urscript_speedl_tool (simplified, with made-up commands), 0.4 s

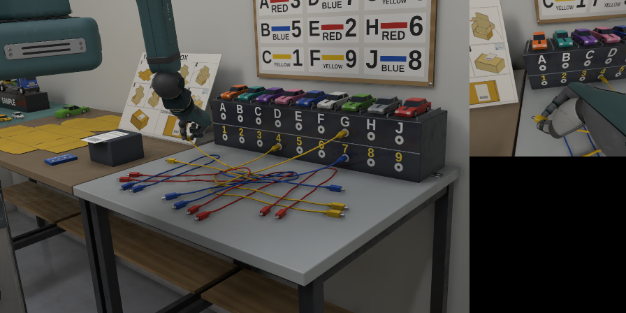R -154 344 1402, -39 76 52, 91 23 34, 1, tips 15 35 124, 16 57 126, 7 45 63. Base. Camera 407, -2 28 96, 100 7 0

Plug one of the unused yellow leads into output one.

speedl(in_tool([0.015, 0.045, 0.000, 0.02, 0.36, 0.80]), a=5)
rq_move(253)
set_thumb([0.003, 0.002, -0.002])
set_index([0.001, -0.003, -0.001])
set_middle([0.000, 0.000, 0.000])
set_base([0.000, 0.000, 0.000])
